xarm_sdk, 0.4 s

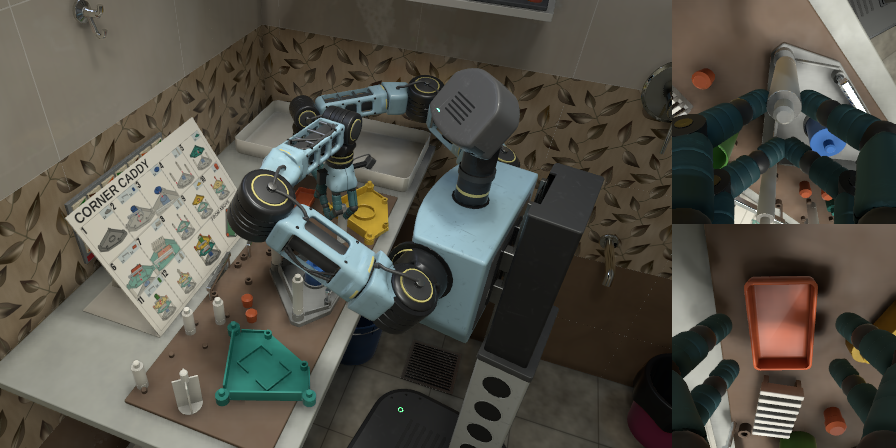R 534 -168 62, 0 0 -100, -97 -25 0, 67, tips 19 -42 131, 19 42 131, -19 42 131, -19 -42 131. L 345 -13 156, 0 1 -100, -86 50 0, 15, tips 19 15 130, 19 -15 130, -19 -4 128, -19 6 127. Base. Camera -134 835 904, 38 -68 -63, -85 -52 4
right.set_servo_cartesian([534.1, -168.2, 62.1, 179.9, 0.1, -75.8])
right.set_gripper_position(513)
right.move_thumb(18.6, -41.8, 130.8)
right.move_index(18.6, 41.9, 131.0)
right.move_middle(-18.6, 41.7, 131.0)
right.move_ring(-18.6, -41.9, 131.0)
left.set_servo_cartesian([344.6, -13.3, 155.9, 179.9, 0.5, -120.2])
left.set_gripper_position(110)
left.move_thumb(18.7, 15.4, 129.7)
left.move_index(18.6, -15.3, 130.4)
left.move_middle(-18.6, -4.4, 127.5)
left.move_ring(-18.6, 5.5, 127.5)
base.move(0.0, 0.0, 0.0)

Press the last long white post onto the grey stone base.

right.set_servo_cartesian([534.1, -167.9, 62.2, 179.9, 0.1, -75.8])
right.set_gripper_position(518)
right.move_thumb(18.5, -42.1, 130.6)
right.move_index(18.6, 42.2, 131.0)
right.move_middle(-18.6, 42.0, 130.9)
right.move_ring(-18.6, -42.2, 131.0)
left.set_servo_cartesian([344.5, -13.1, 153.7, 180.2, 0.2, -120.1])
left.set_gripper_position(4)
left.move_thumb(18.7, -6.0, 119.1)
left.move_index(18.6, 18.7, 110.4)
left.move_middle(-18.6, 20.2, 110.6)
left.move_ring(-18.6, -18.2, 111.5)
base.move(0.0, -0.1, 0.0)
